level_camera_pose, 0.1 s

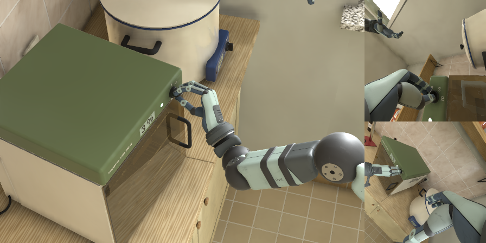R 199 825 1043, 0 100 0, -96 0 29, 81, tips 13 -10 103, 18 89 104, 3 90 105, -11 90 102. L -34 994 924, -87 5 49, -28 77 -57, 4, tips 13 -29 104, 16 -46 105, 3 -45 104, -10 -41 102. Camera 1312, -2 76 65, 100 3 0
R550706511500600500404500529081t500500500i500500500m500500500r500500500 L491749481413505549472577443004t500500500i500500500m500500500r500500500

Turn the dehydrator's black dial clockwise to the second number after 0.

L492748481413505549471575440000t500500499i501500500m500499500
